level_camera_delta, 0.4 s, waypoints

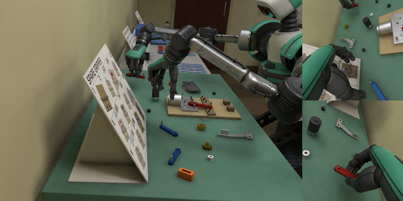R -45 371 1353, 0 100 0, -47 0 -88, 9, tips 15 34 125, 24 58 126, 7 59 125, -10 42 56, -22 42 51. L 62 314 951, 0 100 1, 48 1 -88, 75, tips 15 -1 124, 24 -89 125, 6 -93 125, -10 -40 66, -21 -39 60. Base. Camera 446, 2 35 94, 100 -5 0

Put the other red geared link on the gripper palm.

R593491438500469500491t501516495i499493498m500494497r500500500l500500500 L501500500500500500464t500481500i500520500m500520500r500500500l500500500 B500500500
